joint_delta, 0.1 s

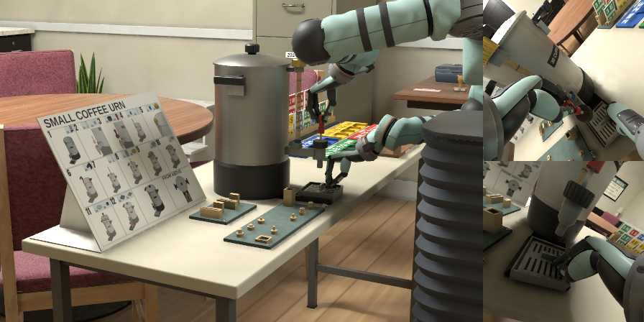R joints 17 11 -54 94 -5 -73 107, 412 13 28, 23 30 -92, 96 -22 17, 0, tips 13 41 99, 21 41 105, 4 32 98. L joints 72 38 -79 117 69 -106 129, 431 40 204, 0 0 -100, -100 1 0, 2, tips 13 -31 103, 21 -45 105, 5 -45 105. Torso joints 310. Base. Camera -286 1744 548, 47 -85 -24, -88 -48 0

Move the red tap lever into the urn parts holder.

R499500495489491511508500t498495502i500500500m499509507 L503501503502506497500499t505467480i495517491m499516490 B500500500
